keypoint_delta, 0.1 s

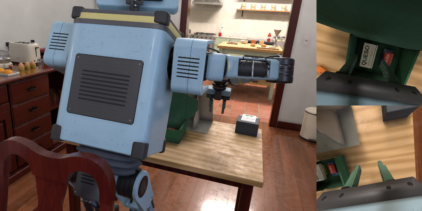R 319 445 1313, 5 98 17, 95 0 -31, 49. L 14 507 1395, 5 99 16, 95 1 -31, 68. Base. Camera 619, 2 32 95, 100 -5 0

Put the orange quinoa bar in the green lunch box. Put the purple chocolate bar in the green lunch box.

R492500500498499499499500501 L493500503
